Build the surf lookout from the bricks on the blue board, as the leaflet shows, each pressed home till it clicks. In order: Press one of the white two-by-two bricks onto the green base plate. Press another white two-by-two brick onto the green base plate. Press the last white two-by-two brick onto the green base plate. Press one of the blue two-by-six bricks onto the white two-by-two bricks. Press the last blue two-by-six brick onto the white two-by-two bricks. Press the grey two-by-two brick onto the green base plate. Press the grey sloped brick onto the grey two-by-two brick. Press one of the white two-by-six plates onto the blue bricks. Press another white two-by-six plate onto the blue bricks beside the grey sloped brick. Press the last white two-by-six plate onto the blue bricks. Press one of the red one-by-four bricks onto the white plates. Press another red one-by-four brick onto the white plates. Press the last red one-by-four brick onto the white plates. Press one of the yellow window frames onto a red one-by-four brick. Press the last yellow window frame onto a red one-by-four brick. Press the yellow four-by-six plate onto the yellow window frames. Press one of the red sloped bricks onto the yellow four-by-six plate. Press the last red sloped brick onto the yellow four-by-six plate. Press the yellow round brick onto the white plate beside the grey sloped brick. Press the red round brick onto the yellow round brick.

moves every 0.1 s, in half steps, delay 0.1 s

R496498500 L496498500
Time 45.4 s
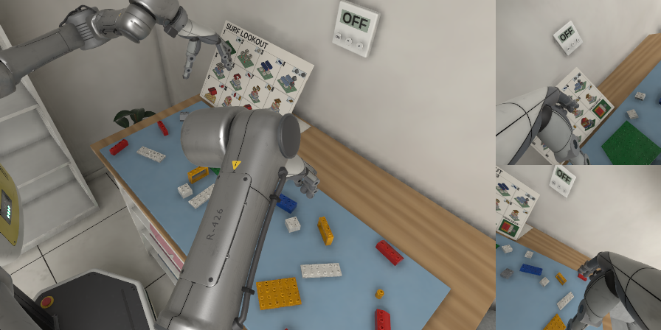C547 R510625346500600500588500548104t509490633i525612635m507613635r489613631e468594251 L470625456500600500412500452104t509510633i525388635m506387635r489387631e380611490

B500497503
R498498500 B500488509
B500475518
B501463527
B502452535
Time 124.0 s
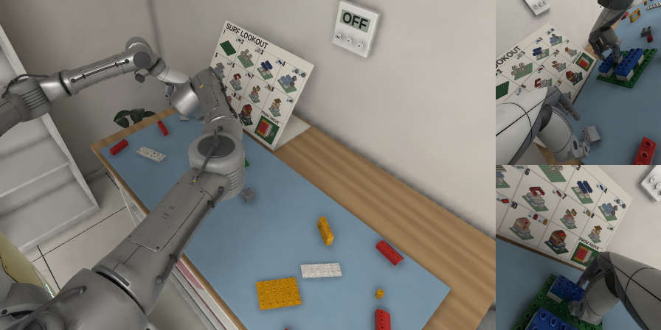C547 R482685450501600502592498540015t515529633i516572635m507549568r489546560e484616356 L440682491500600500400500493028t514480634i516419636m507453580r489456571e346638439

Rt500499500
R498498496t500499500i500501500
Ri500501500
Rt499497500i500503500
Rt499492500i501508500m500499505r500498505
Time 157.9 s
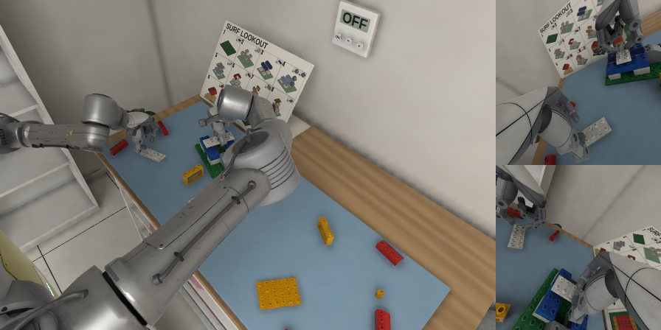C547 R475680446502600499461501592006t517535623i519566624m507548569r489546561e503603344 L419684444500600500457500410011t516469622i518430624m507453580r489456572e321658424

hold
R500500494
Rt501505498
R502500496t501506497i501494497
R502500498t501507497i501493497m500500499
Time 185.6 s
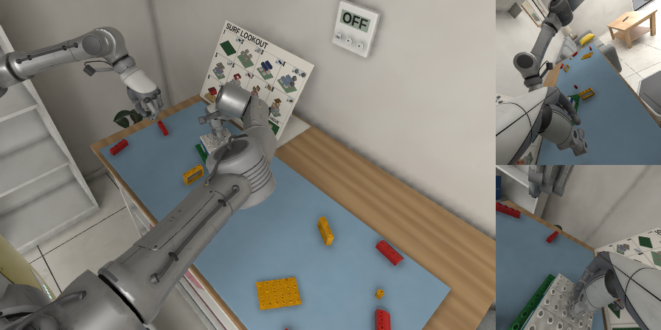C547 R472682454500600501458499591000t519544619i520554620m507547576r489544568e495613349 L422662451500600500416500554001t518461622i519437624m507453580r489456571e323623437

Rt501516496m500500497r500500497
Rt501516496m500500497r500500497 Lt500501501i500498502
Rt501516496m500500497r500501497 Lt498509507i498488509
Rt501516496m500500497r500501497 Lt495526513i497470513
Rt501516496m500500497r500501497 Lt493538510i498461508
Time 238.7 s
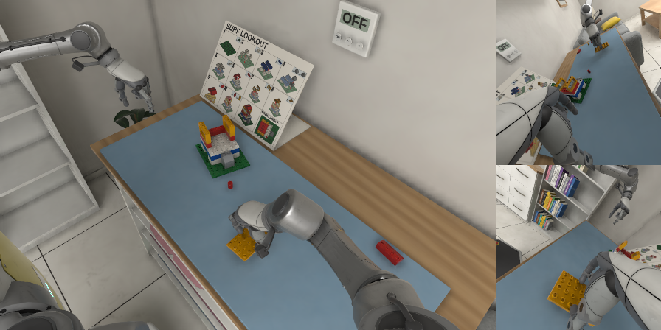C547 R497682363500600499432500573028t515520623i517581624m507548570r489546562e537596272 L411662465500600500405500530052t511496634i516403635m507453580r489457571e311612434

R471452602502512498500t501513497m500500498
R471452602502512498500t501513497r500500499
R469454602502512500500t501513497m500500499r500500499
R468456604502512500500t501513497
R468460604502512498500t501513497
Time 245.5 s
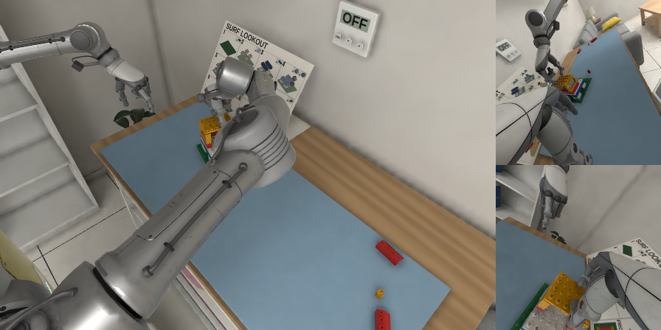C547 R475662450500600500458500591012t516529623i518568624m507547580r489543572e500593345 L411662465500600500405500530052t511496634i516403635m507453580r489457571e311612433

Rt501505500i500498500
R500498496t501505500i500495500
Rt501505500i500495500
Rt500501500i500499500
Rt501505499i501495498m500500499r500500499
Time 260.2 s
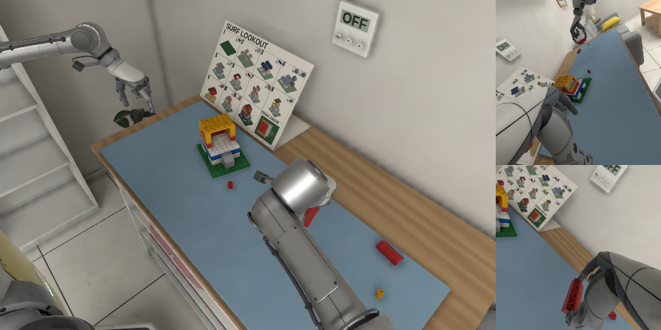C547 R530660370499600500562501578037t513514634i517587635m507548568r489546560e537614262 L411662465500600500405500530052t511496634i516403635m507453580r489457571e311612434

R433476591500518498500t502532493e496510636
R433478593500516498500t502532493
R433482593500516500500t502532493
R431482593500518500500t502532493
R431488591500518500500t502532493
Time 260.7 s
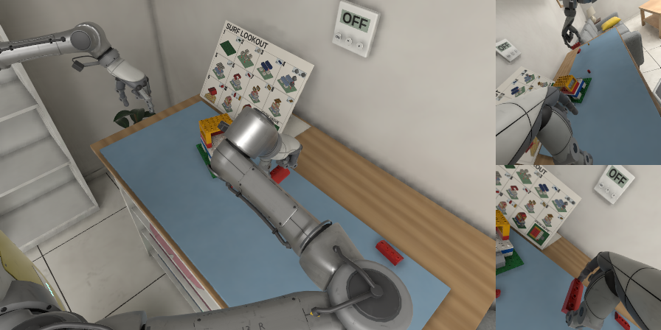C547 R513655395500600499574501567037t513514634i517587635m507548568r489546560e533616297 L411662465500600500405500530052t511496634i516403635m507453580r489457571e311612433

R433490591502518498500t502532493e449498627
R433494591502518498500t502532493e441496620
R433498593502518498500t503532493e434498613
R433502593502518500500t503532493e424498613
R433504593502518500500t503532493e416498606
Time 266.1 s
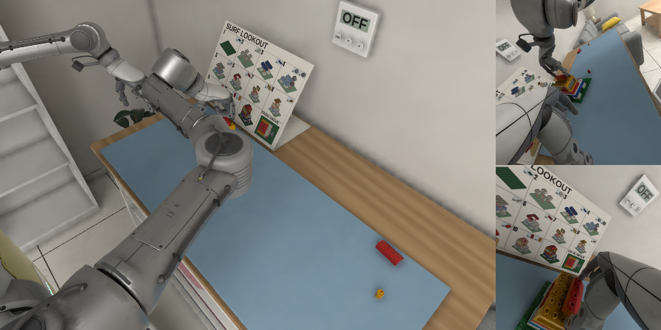C547 R476661447500600500593500536045t512508634i516592635m507547580r489544571e487613354 L411662465500600500405500530052t511496634i516403635m507453580r489457571e311612433

Rt501504500i500495500
Rt501504500i500495500
Rt499500500i500499500
Rt500511499i501488499m500500498r500500499
Rt501524497i502476496m500500496r500500497
R500496496t502533494i503469493
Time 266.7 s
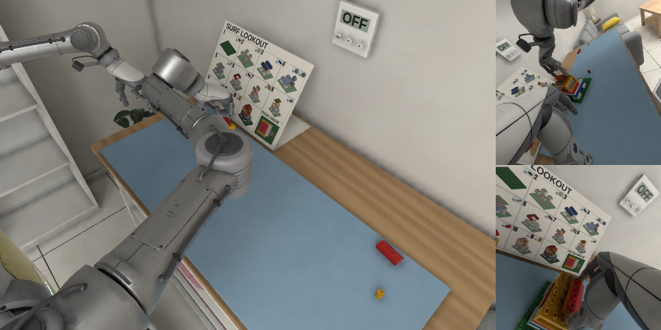C547 R476661447500600500593500536039t512512634i516587635m507547579r489544571e487613354 L411662465500600500405500530052t511496634i516403635m507453580r489457571e311612433

R500492496t502532495m500500497r500500497
R500490496t502533494i503468493m500500497r500500497
R500492498t502533494i504468493m500500497r500500497
Rt502533493m500500497r500500497
Rt502533493m500500497r500501497
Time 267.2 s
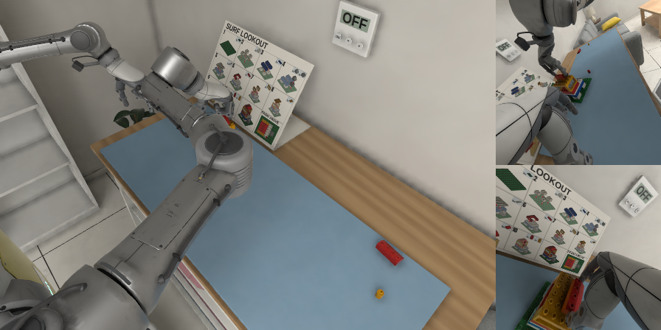C547 R476660447500600500593500536038t512513634i516586635m507547574r489544565e487613354 L411662465500600500405500530052t511496634i516403635m507453580r489457571e311612433

Rt502533494m500500497r500501497
Rt502532494m500500497r500501497
Rt502532493m500500497r500501498
R500498494t502533493m500501497
R503498492t502533493r500502499
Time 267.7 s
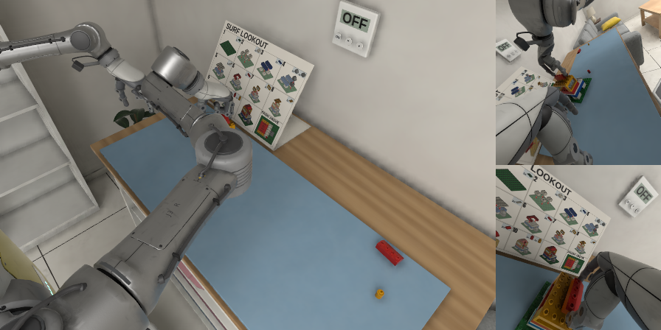C547 R476660447500600500593500536038t512513634i517586635m507548569r489545561e487613354 L411662465500600500405500530052t511496634i516403635m507453580r489457571e311612433

Rt502532493
Rt502532493
Rt502532494
Rt502532494
Rt502532494
R498500496502502500500t503532494
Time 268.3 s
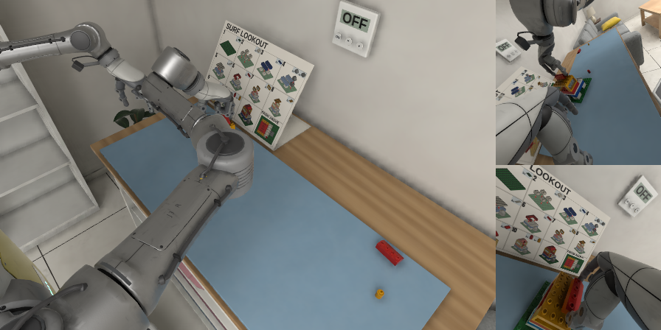C547 R476660447500600500593500536038t512513634i517586635m507548568r489547560e488613354 L411662465500600500405500530052t511496634i516403635m507453580r489457571e311612433

R498504496t503532494
R498506496t503532494
Rt503532494
R502500496t503532494
Rt503532494
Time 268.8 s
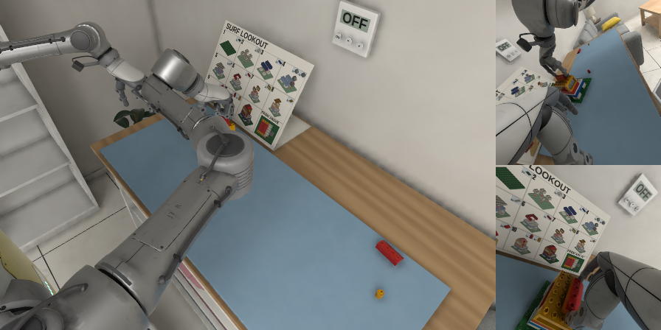C547 R476661447500600501593500535038t512513634i517586635m507548568r489547560e488614354 L411662465500600500405500530052t511496634i516403635m507453580r489457571e311612433

R502498498t503532494
R500498500t503533494
R498498500t503533494
R496498498t503533494
R494498496t503532493
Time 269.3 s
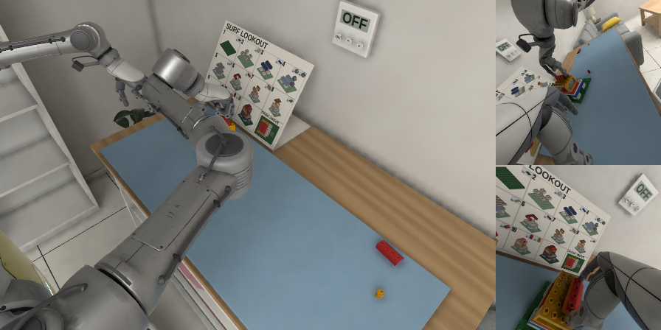C547 R476661447500600501594500535038t512513634i517586635m507548568r489547560e487614354 L411662465500600500405500530052t511496634i516403635m507453580r489457571e311612433

R496498494t503532493
R499498492t503532493
Rt503532494
R502498494t503532494
R504502494t503532494e498496502
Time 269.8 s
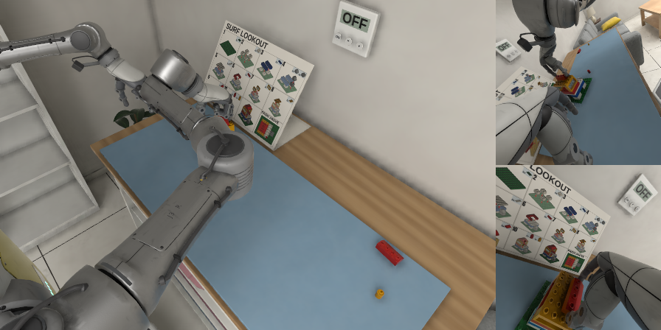C547 R475661446500600501593500536038t512513634i517586635m507548568r489547560e488614354 L411662465500600500405500530052t511496634i516403635m507453580r489457571e311612433

R504510498t503533494
R502518498t503533494
R502526496t504533494
R502530496t504533494
Rt502532494
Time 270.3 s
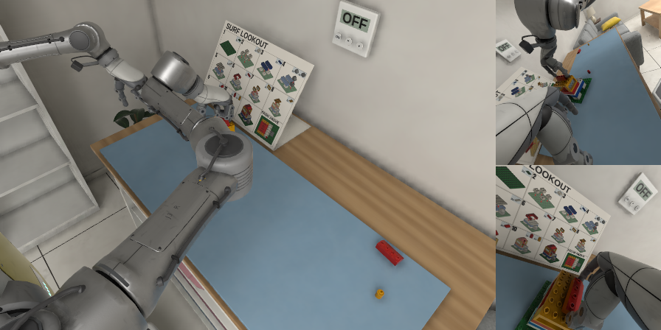C547 R475662446500600502593500536038t512513634i517586635m507548568r489547560e488614354 L411662464500600500405500530052t511496634i516403635m507453580r489457571e311612434

Rt502532494
Rt502532494
Rt503533494
R500520496t501517498i501484498
R500506496t500501500i500500501
R500500496t500499500i500501500
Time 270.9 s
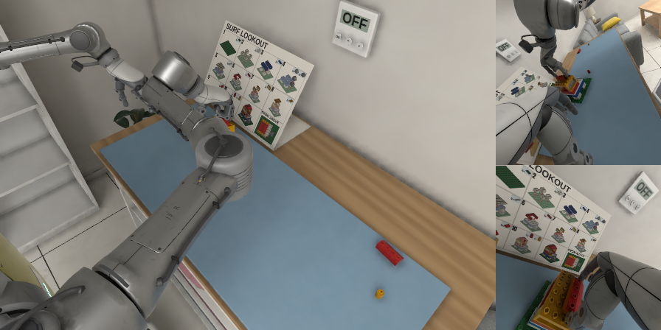C547 R475662446499600501593500535039t512512634i517586635m507548568r489547560e488614354 L411663465500600500405500530052t511496634i516403635m507453580r489457571e312612434

R500498496
Rt500501500i500501500
Rt500500501i500501500
Rt499496500i500505500m500500501
Rt499492500i500511500m500499506r500498505
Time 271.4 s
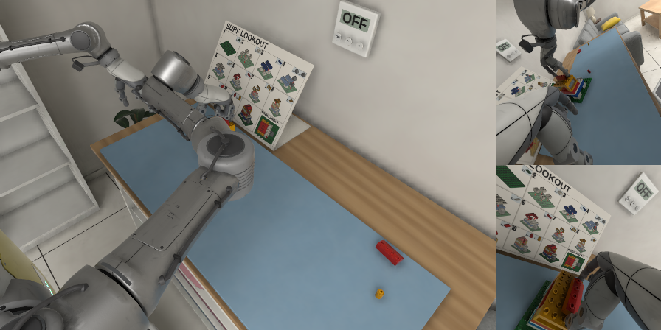C547 R476662446500600501594500535044t512509634i517589635m507548568r489547560e488614354 L411662465500600500405500530052t511496634i516403635m507453580r489457571e311611433

Rt499494500i500509500m500498508
Rt500498500i500504500m500498508r500499506
R500488496i499500500m500500506r500499506
R500468498500498500500m500501504
R498456500500494500500r500499504
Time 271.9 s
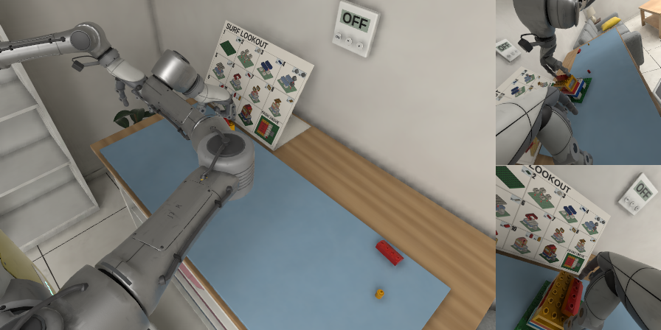C547 R476660446500600501593500536052t511504634i516598635m507547579r489544569e488612354 L411662465500600500405500530052t511496634i516403635m507453580r489457571e311611433

R494456504500492500500r500499502
R494470504498492498500t500502500i500497500m500500501
R496490502498492498500t501506500i500493500
R498502500500494500500t501509500i500491500
Rt502511500i500490500
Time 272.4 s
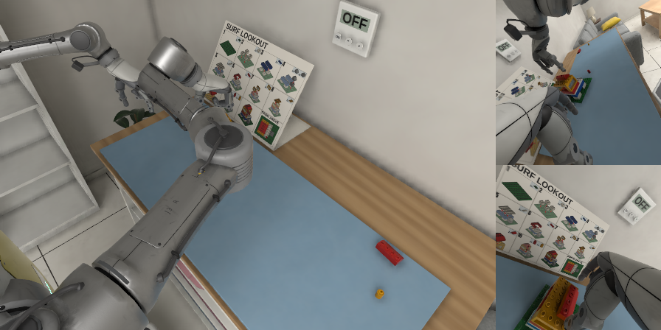C547 R475654448501600500591500542043t512510634i516591636m507547580r489543571e488609354 L411662465500600500405500530052t511496634i516403635m507453580r489457571e311611433

Rt502510500i500490500
Rt501510500i500489500
Rt501508500i500489500
Rt501507500i500489500
Rt501507500i500489500
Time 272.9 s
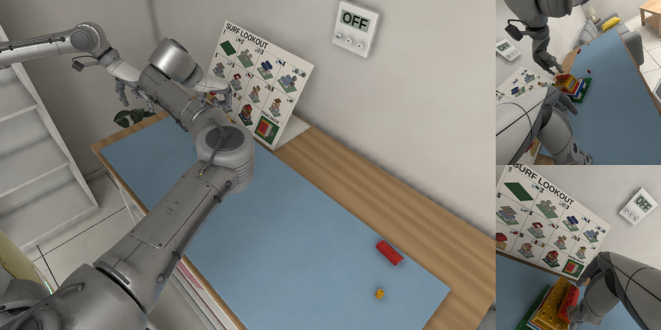C547 R475654448500600500591500542021t514524634i516574636m507547580r489543571e488609354 L411662465500600500405500530052t511496634i516403635m507453580r489457571e311611433

Rt502509500i501489500
Rt502510500i501494500
Rt502510500i501494500
Rt500500499i501496499
Rt500508497i502486496m500500498r500500498
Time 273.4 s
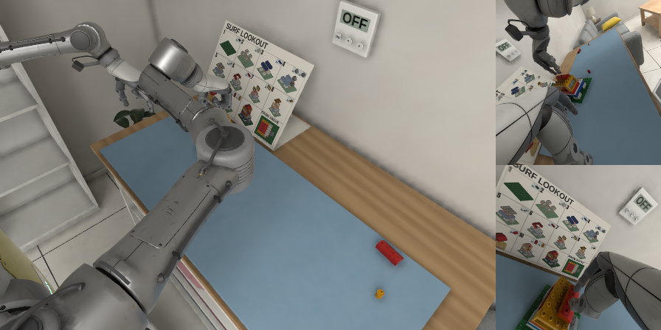C547 R475654448500600500591500542002t516536634i517562636m507547580r489543571e488609354 L411662465500600500405500530052t511496634i516403635m507453580r489457571e311611433

Rt500501500i500499500m499500500r499500500
Ri499502501m500500501r500500501
Rt500499502m500500501r500500501
Rt500502501i500500501
Rt501504500i501496500
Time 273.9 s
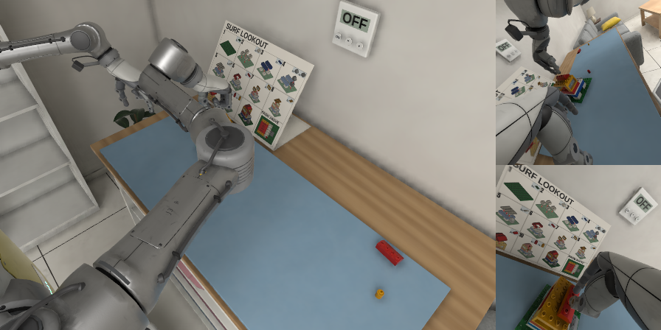C547 R475654448500600500591500542000t516538634i517561636m507547580r489543572e488609354 L411662465500600500405500530052t511496634i516403635m507453580r489457571e311611433

Rt501506500i501495500
Rt501505500i500496500
Rt501504500
Rt501504499i501493498
Rt502515494i503484494m500500497r500500497
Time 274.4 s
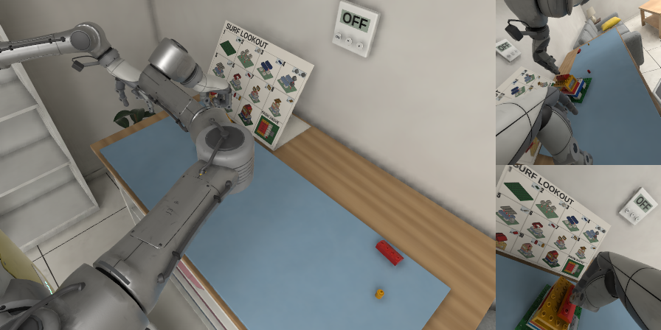C547 R475654448500600500591500542000t517543635i518555636m507547580r489543571e488609354 L411662465500600500405500530052t511496634i516403635m507453580r489457571e311611433

Rt503526489i505475488
Rt504531485i506470484m500500496r500500497
Rt504531486m500500497r500500497
Rt504531485m500500497r500500497
Rt504531485m500500497r500500497
R500500496t504530485m500500497r500501497
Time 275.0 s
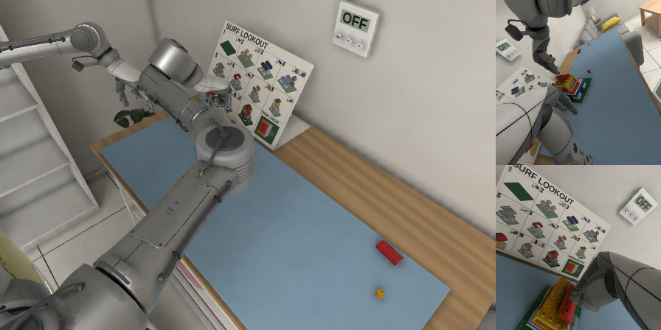C547 R475654448500600500591500542000t517544634i518554635m507547574r489544566e488609354 L411662465500600500405500530052t511496634i516403635m507453580r489457571e311611433

R500508496t504530485m500500497r500501497
R500516496t504530485m500500497r500501497
R500514496t503530485i506470484m500500497r500501497e494506506
R500510496t503530486m500501497r500501498e496500502
R500512496t503530486r500501499
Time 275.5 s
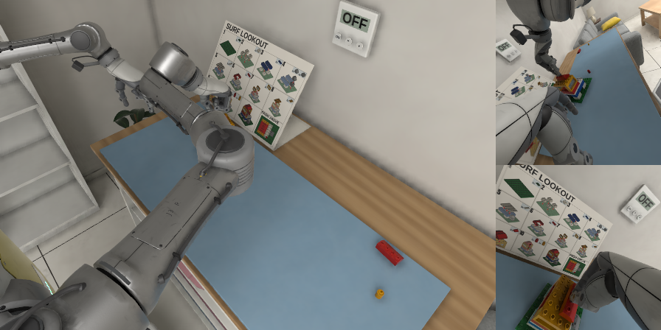C547 R475657448500600500591500542000t518544634i518554635m507547570r489545561e488610354 L411662465500600500405500530052t511496634i516403635m507453580r489457571e311611433

R500522496t503529486i506470484r500501499
R500530496t503529486i506471484
R502534496t503529486i506470484
Rt503529486
Rt503529486
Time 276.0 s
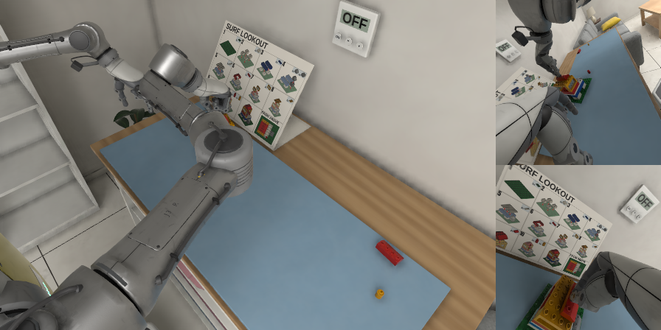C547 R474657448500600502591499542000t518545634i518554635m507548568r489546560e488611354 L411662464500600500405500530052t511496634i516403635m507453580r489457571e312612434

Rt503529486
Rt503529486
R502530496t503529486
R500516496t502520491i504480490m500499503r500499503
R500498496496500500500t500507497i501494497m500500506r500497507
R500486496t499496500i499506500m500497509r500497508
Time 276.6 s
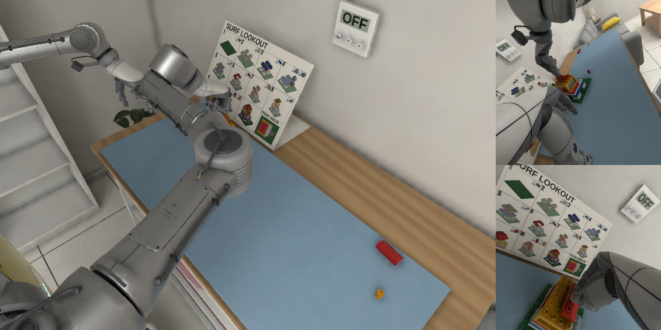C547 R475657448500600501591500542000t518544634i518554635m507548570r489545562e488610354 L411663465500600500405500530052t511496634i516403635m507453580r489457571e312612434

R500476494m500499508r500498507
Rm500500506r500500505
R498488494t500498501m500500502
Ri500501500m500501501
hold
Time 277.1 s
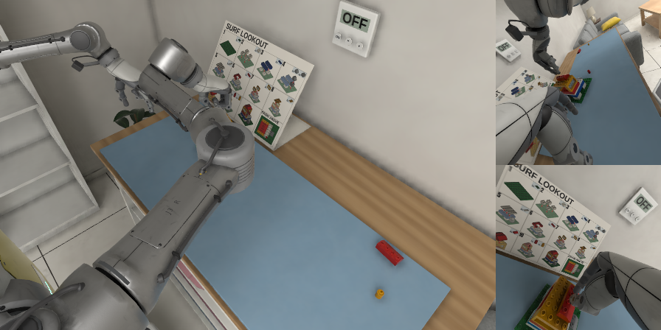C547 R475654448500600500591500542000t517540634i517560635m507546580r489543571e488609354 L411662464500600500405500530052t511496634i516403635m507453580r489457571e311611433

hold
Rt500501500
Rt501505500i500497501
Rt501506500
R500498496i501494500
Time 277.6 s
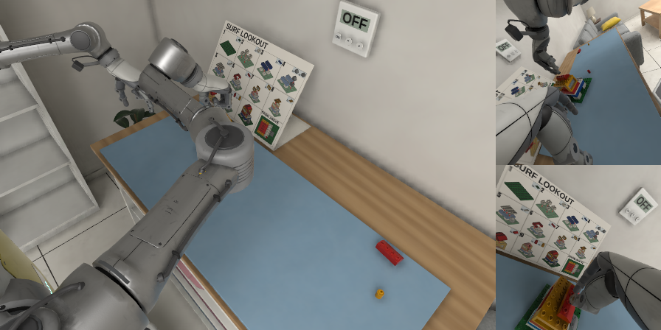C547 R475654448500600500591500542000t517543635i517560637m507547580r489543571e488609354 L411662465500600500405500530052t511496634i516403635m507453580r489457571e311611433

Rt501506498i502491497
Rt501510497i502487496m500500498r500500498
Rt502514495i502487495m500500496r500500497
Rt501503499i499500500m500500498r500500498
Rt502519493i503483493
